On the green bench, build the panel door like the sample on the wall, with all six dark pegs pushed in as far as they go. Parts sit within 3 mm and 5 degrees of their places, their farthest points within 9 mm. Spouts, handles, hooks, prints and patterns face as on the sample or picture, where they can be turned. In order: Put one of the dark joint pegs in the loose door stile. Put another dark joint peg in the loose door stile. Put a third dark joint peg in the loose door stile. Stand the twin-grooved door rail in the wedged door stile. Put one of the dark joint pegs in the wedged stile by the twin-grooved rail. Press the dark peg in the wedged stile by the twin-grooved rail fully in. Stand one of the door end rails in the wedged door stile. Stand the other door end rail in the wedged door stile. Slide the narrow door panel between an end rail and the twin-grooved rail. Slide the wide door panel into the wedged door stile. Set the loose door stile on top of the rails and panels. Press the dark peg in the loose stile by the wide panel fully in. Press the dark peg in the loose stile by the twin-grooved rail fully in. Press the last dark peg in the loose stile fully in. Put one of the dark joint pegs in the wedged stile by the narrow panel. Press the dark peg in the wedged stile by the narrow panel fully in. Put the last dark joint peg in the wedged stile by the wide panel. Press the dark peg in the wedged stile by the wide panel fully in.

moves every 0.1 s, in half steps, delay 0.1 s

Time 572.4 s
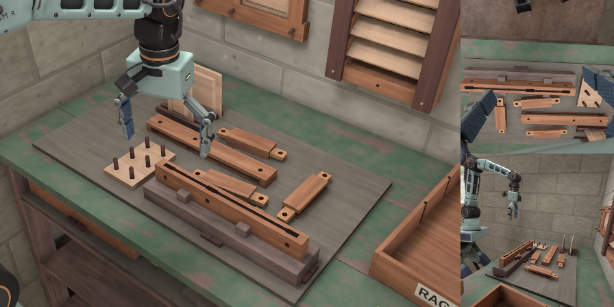C539 R474651439500600501406500534138e424560370

hold
B501501500
B503504500
B507509500
B510514500
B513518500
B516522500
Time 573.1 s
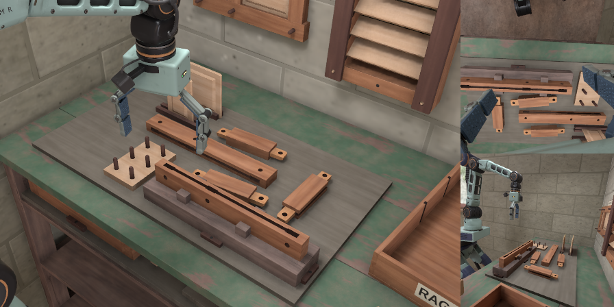C539 R471651444500600501406500534138e420560376

B519526500
B522529500
B524531500
B525533500
B526535500
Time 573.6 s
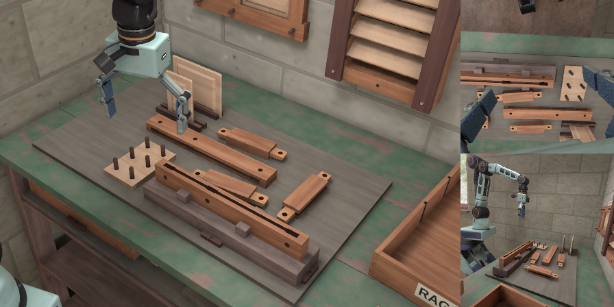C539 R460651460500600501406500534138e409560393

B527537500
B527537500
B527537500
B527536500
B526535500
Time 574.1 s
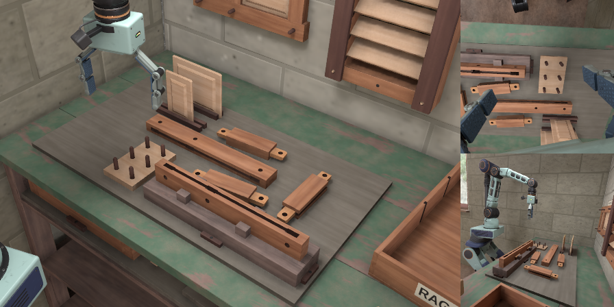C539 R446651481500600501406500534138e395560414

B525534500
B524532500
B522530500
B520526500
B517523500
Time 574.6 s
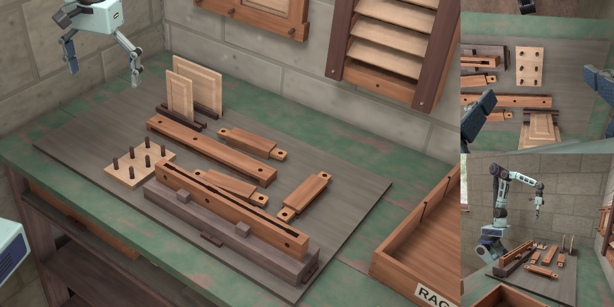C539 R434651499501600500406500534138e383560432

B514519500
B511515500
B508511500
B505506500
hold
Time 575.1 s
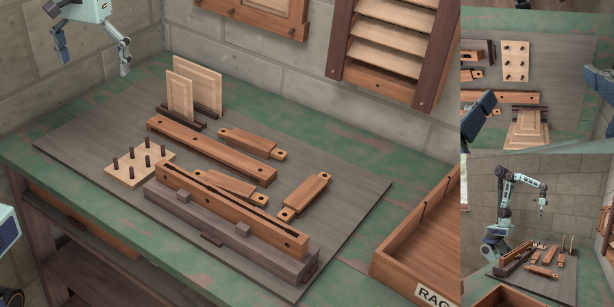C539 R428651508501600500406500534138e378560439

hold
hold
hold
R508512497500498500460
R517528492500496500460
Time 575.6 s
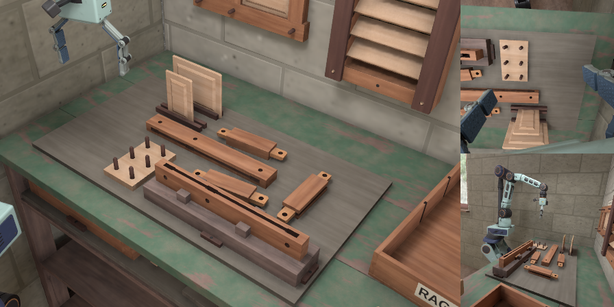C539 R428651508500600501406500534138e378560439

R531550488500494500460
R543566484500492500460
R550582479500488500460
R554590478500486500460
R557592475502488499460
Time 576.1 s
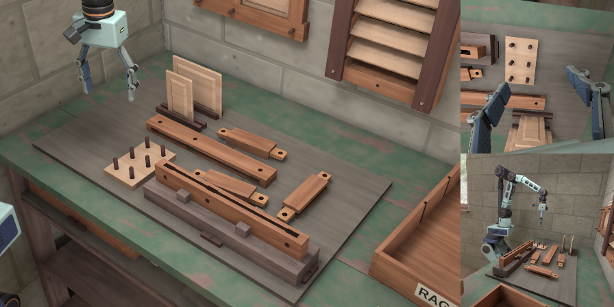C539 R437666505500600500404500527089e384562444

R557590475502488499460
R551584478502488499466
R546576481499490498500
R534554486499492498500
R521532491
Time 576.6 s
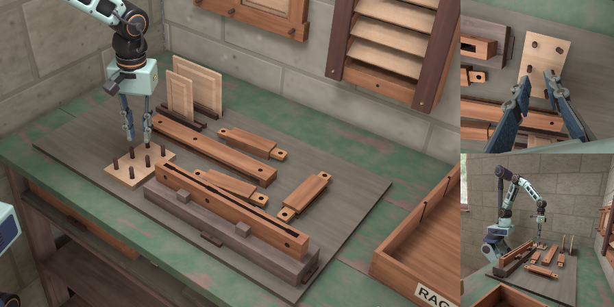C539 R452690498500600500401500516026e398568453

R509514495502498499500
R502504499
hold
hold
R500510500
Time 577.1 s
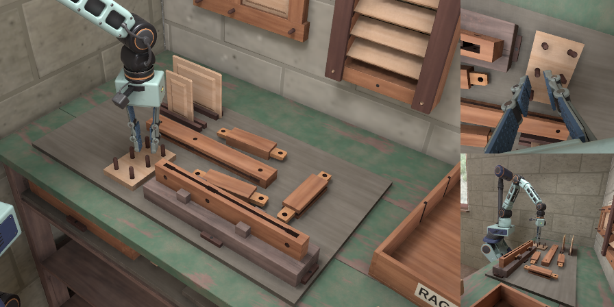C539 R455694497500600500401500513026e401570454

R501524502
R500538503
R498544501500500497500
R500536500
R500520500
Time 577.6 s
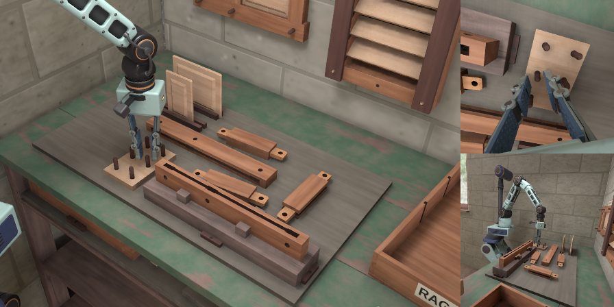C539 R455702497501600500401501513026e405572458

R500510500
hold
hold
R500498500500500500474
hold
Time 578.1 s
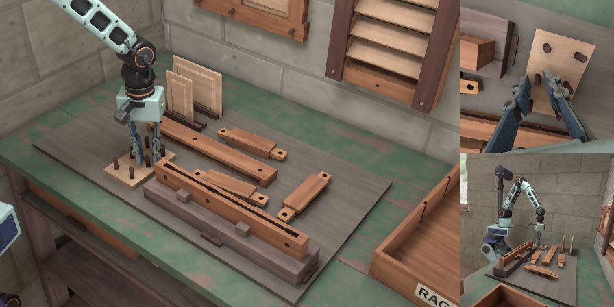C539 R455704498501600501401501513026e405573458

hold
hold
hold
hold
hold
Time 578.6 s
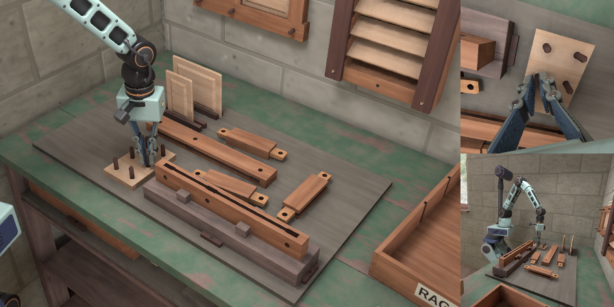C539 R455704498501600501401501513009e405573458

hold
R500494500
R500484500
R501466504
R501452512
R502444532498500501500
R504444553497500502500
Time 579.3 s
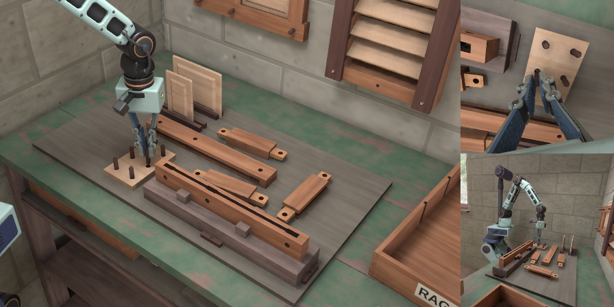C539 R455697499502600501401501513009e402571456

R508458578497498502500
R509476595
R512496605
R510510607
R510522599
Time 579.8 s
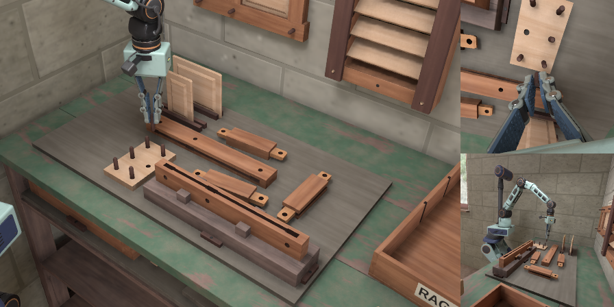C539 R457688523500600498401500513009e406579469

R506524589504498499500
R504520563
R503514539
R501506517
R499502506
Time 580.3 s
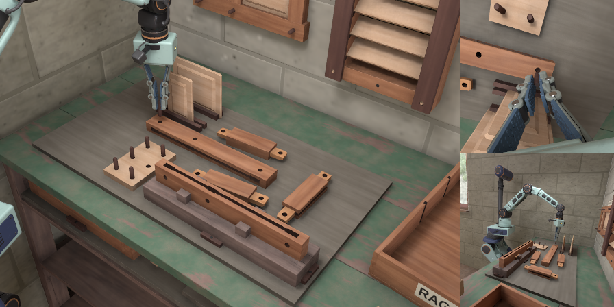C539 R458693541500600500401500512009e409587478

hold
hold
R500502497502500499500
R501504494
R498508491
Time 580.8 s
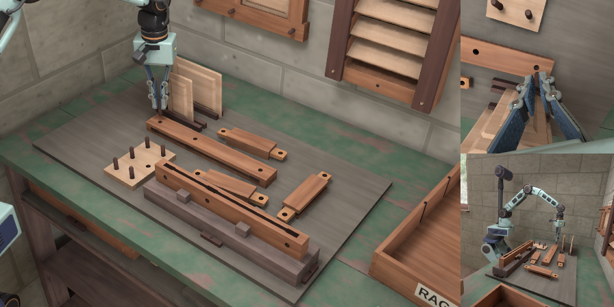C539 R458693541500600501401500512009e409587478

R498512491500502497500
R498514494
R498514497
R500516500
R500516500
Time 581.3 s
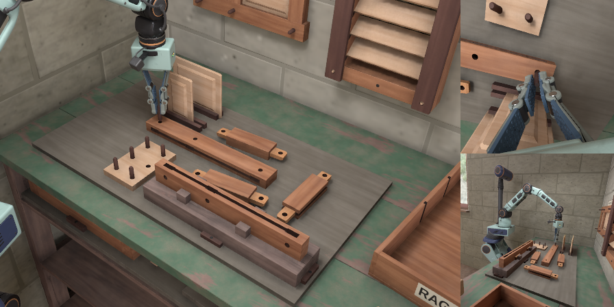C539 R458696540502600501401502513009e409586478

R499510498
R500510500
R500510500
hold
hold
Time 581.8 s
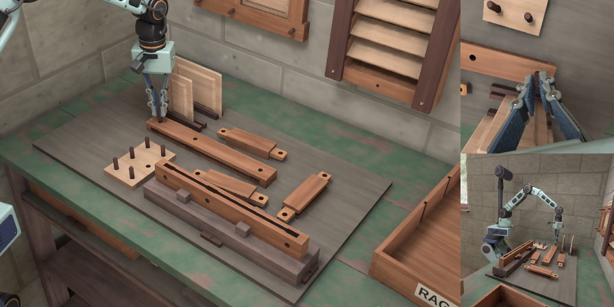C539 R458698540502600501401502513009e409587478

R500510500
R500512500
R500514500
hold
R500514500
hold
hold
R500508500
R498502501500500500513
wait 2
R500498500
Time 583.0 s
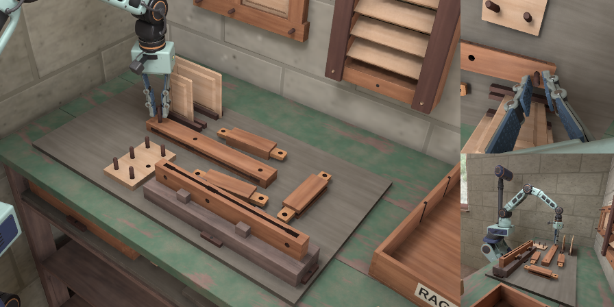C539 R458698540502600501401502513023e409587478

hold
R500490500
R502480499
R502468493
R502460483
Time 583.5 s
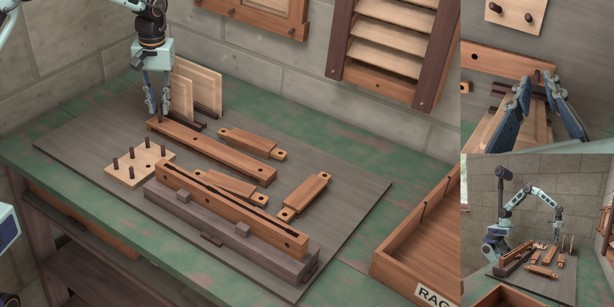C539 R458695540502600501401502513023e408586477

R506464462498500501500
R509476440
R514496420
R515512409500502503500
R515522412
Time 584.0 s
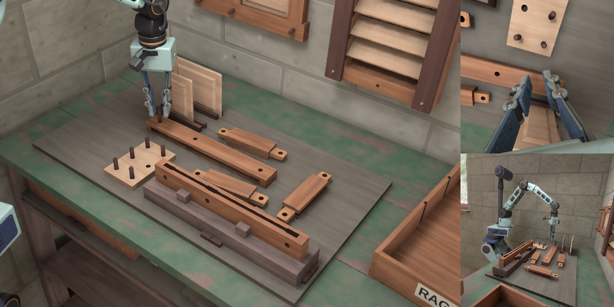C539 R461690522501600501401501513023e407577466

R512522422498500501503
R508516445
R506510465
R503504485
R501500494
